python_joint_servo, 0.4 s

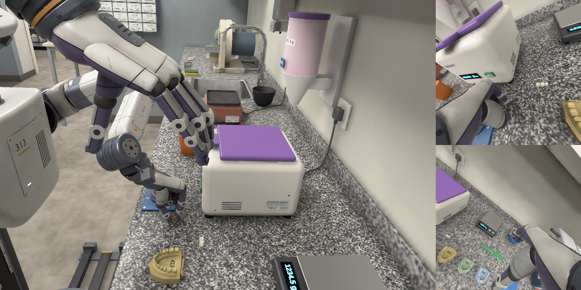R joints 132 59 -76 87 -88 108 -151, 474 -364 375, 0 0 -100, 100 0 0, 96, tips 15 -12 123, 21 106 124, 4 106 125, -13 107 122, -28 104 102. L joints 115 0 -108 105 79 -88 140, 472 -76 21, 7 -14 -99, -84 -54 2, 0, tips 15 -36 124, 16 -56 126, 7 -45 62, -10 -42 56, -22 -42 51. Torso joints 592. Camera 527 -660 529, 7 89 -46, 100 -6 5
right.servo_j([2.301, 1.031, -1.327, 1.520, -1.541, 1.889, -2.643])
right.gripper.move(0.096)
right.move_thumb(0.015, -0.012, 0.123)
right.move_index(0.021, 0.106, 0.124)
right.move_middle(0.004, 0.106, 0.125)
right.move_ring(-0.013, 0.107, 0.122)
right.move_little(-0.028, 0.104, 0.102)
left.servo_j([2.000, 0.000, -1.883, 1.839, 1.371, -1.529, 2.450])
left.gripper.move(0.000)
left.move_thumb(0.015, -0.036, 0.124)
left.move_index(0.016, -0.056, 0.126)
left.move_middle(0.007, -0.045, 0.062)
left.move_ring(-0.010, -0.042, 0.056)
left.move_little(-0.022, -0.042, 0.051)
torso.move(0.592)

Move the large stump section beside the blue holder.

right.servo_j([2.300, 1.033, -1.328, 1.523, -1.541, 1.887, -2.642])
left.servo_j([1.998, -0.001, -1.902, 1.841, 1.360, -1.500, 2.454])
left.move_thumb(0.016, -0.046, 0.121)
left.move_index(0.018, -0.045, 0.121)
left.move_middle(0.006, -0.045, 0.062)
left.move_ring(-0.010, -0.042, 0.057)
left.move_little(-0.021, -0.041, 0.051)
torso.move(0.593)
